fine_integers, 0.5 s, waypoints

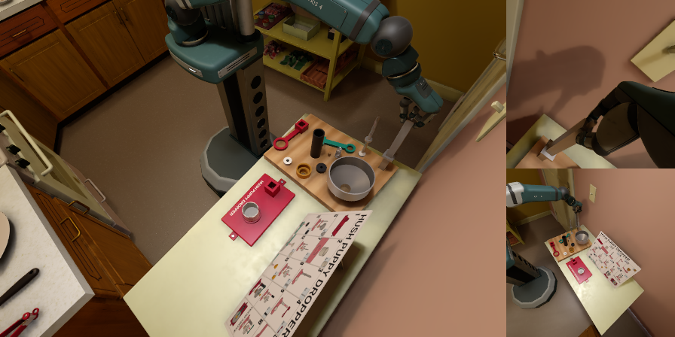R -83 766 257, -7 -1 -100, -7 100 0, 5, tips 15 32 124, 16 60 125, 7 45 63. Base. Camera 472 845 788, -29 -44 -85, -72 68 -11
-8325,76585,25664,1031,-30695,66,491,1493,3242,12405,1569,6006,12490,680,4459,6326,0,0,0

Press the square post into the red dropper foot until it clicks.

-8085,76303,29411,1029,-30698,71,0,2030,6961,10482,2343,2407,10416,676,4464,6288,-1,0,5
